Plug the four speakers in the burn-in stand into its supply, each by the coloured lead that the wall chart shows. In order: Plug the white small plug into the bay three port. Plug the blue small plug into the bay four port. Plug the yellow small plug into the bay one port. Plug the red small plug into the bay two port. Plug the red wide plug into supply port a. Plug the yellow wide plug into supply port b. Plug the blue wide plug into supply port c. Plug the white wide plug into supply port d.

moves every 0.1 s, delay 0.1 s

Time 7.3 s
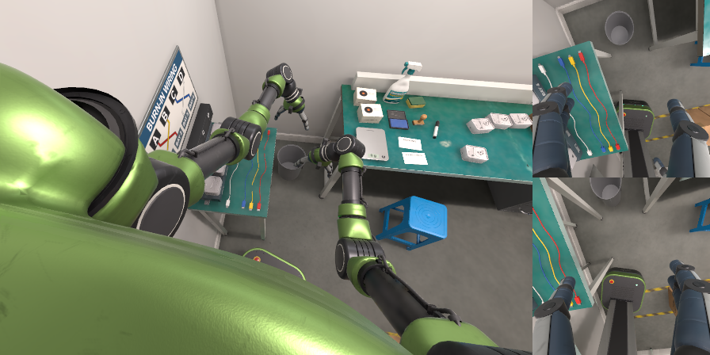C565 R549704356498600510597505475126t500425646i512574647m488574647e558647259 L528695412503600505589500454126t500575645i512426647m488426647e481624337

R500499499 L500499498
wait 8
R501499498t500501500i500499500m500499500 L499499497
R507500494502498497500t500509500i500491500m500491500 L495500493502500501500
R515501490504495494500t500512500i500488500m500488500 L489502486505499503500
R526502484506491489500t500511500i500489500m500489500 L479505475509498505500
R534502479508489485500t500510499i500490499m500490499 L469507463512497507500
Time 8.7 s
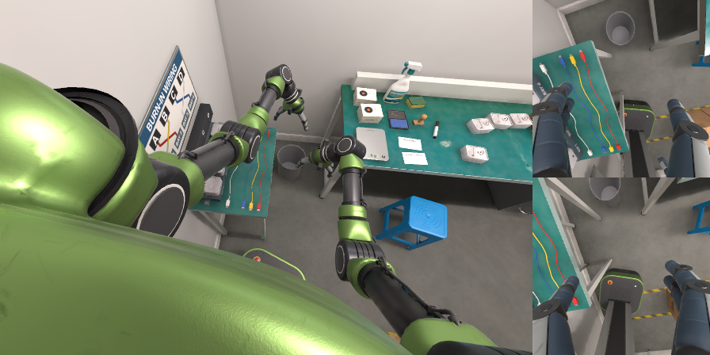C565 R553705353503599513598500479108t500437646i512562647m488562647e558648256 L525696408500600510589504455126t500575645i512426647m488426647e478631330

R539502473508486483500t500511500i500489500m500489500 L461509451515497509500
R540503471508485482500t500511500i500489500m500489500 L456510444516497510500
R539503470507484481500t500512500i500488500m500488500 L453510441516497510500
R538504470507484481500t500511497i500489496m500489496 L452510440516497509500
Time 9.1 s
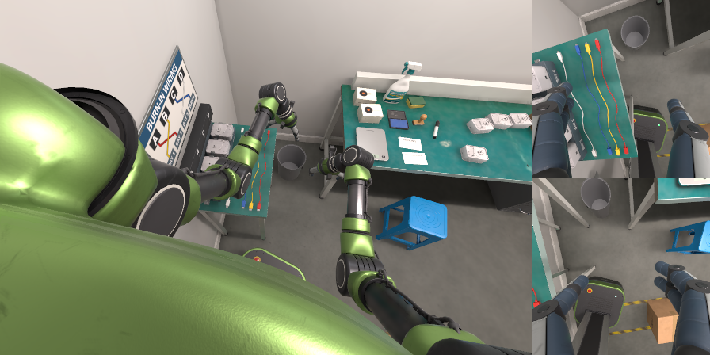C565 R567705346519595524598482494082t500450646i512549647m488549647e558652246 L511699393490596526589520460126t500575645i512426647m488426647e469648305

R536504469505483481500t500511492i500489491m500489491 L452511440516497508500
R534504467504483482500t500513485i500487485m500487485 L453511440515498508500
R531503465503482482500t500512487i500489488m500489488 L453510440515498508500
R529503464502482482500t500511491i500489492m500489492 L453509441515498508500
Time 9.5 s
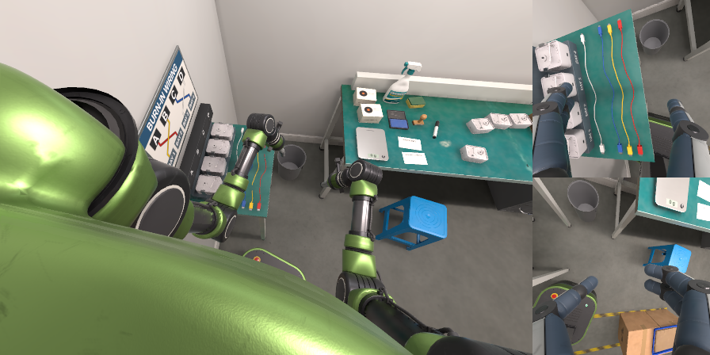C565 R577707337531589533593464510053t500464635i512534635m488534635e557655234 L498702376482590540588533466126t500575645i512426647m488426647e458656277

R526503463501481483500t500510496i500490497m500490497 L455509443514498508500
R524504462500481483500t500510499i500489499m500489499 L460508449513498507500
R522504461498481484500t500503499i500498499m500498499 L469507460510499505500
R520504460497481484500t500509496i500494498m500494498 L478505472507499504500
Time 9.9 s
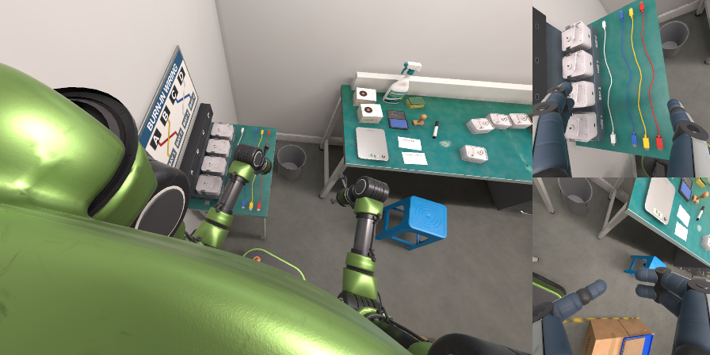C565 R588708324540581544578445530028t500477629i512521630m488521630e554656223 L482705358474580554586545475126t500575645i512426647m488426647e448654253

R517504460496480484500t500503500i500498500m500498500 L487503484
R515504458495480484500t500508497i500493498m500493498 L494501492502499501500
R513504457494480485500t500500502i500499501m500499501
R511503456493480486500t500504498i500496499m500496499
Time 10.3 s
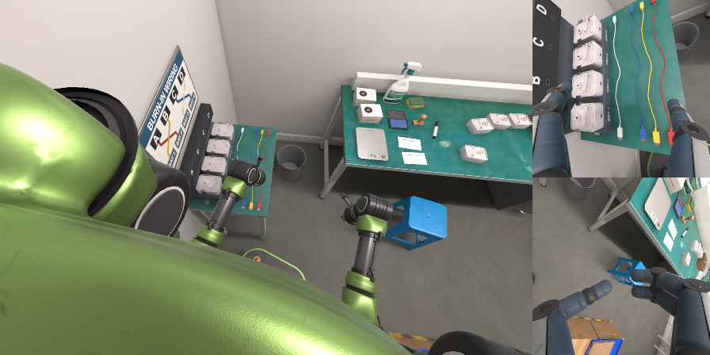C565 R593709311543576549558435549017t500483627i512517629m488517629e550656211 L479706354472577557585548477126t500575645i512426647m488426647e445652247

R508503455492480487500t500510495i500492497m500492497
R506503454491480488500t500501500i500499500m500499500
R505503453490480488500t500496504i500503502m500503502
R503503452489480489500t500493505
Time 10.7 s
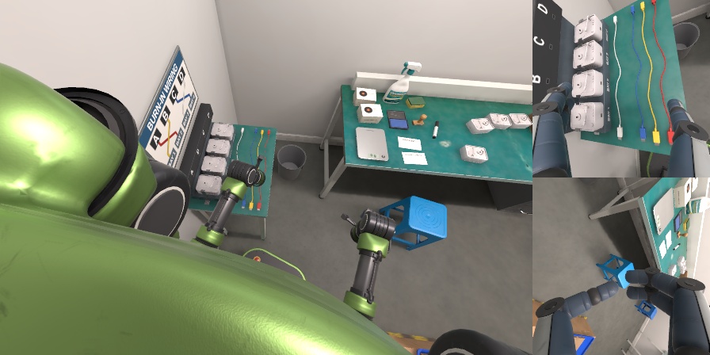C565 R595710298541575552538434565010t500487626i512514628m488514628e545653200 L479706354472577557585548478126t500575645i512426647m488426647e445652247

R502503452488480490500
R500503452487481491500
R499502459488484492500
R499501468491488494500
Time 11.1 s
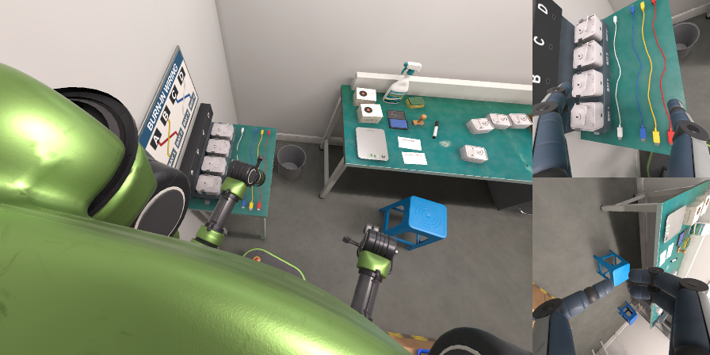C565 R596711281538578550512442581019t500482630i512518630m488518630e538650190 L479706354472577557585548478126t500575645i512426647m488426647e445652247

R499501481494493496500
hold
R500500497
hold
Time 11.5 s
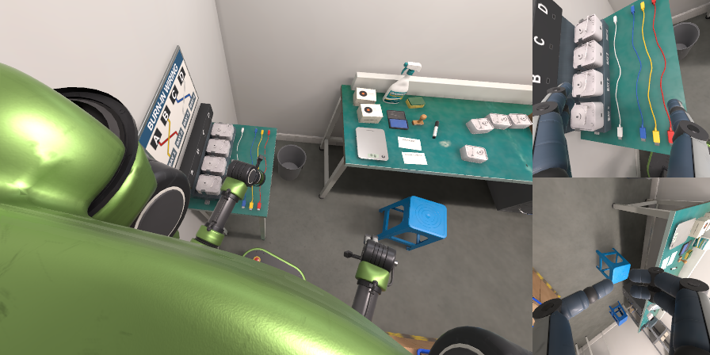C565 R596712276537579549505446584019t500482630i512518630m488518630e537648188 L479706354472577557585548478126t500575645i512426647m488426647e445652247

hold
hold
B500499501
B501498505
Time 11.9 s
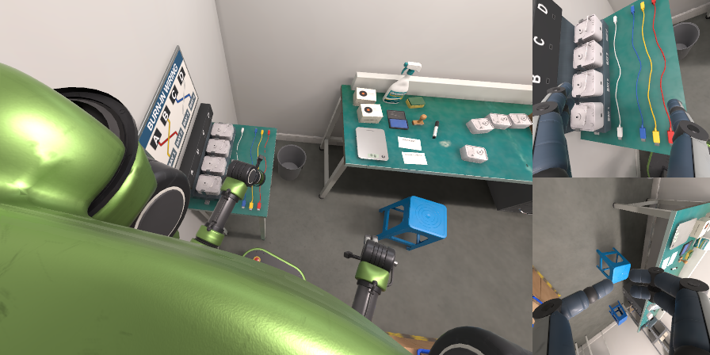C565 R596712276537579549505446584019t500482630i512518630m488518630e537648188 L479706354472577557585548478126t500575645i512426647m488426647e445652247

B503495511
B504492517
B505488522
B507486527
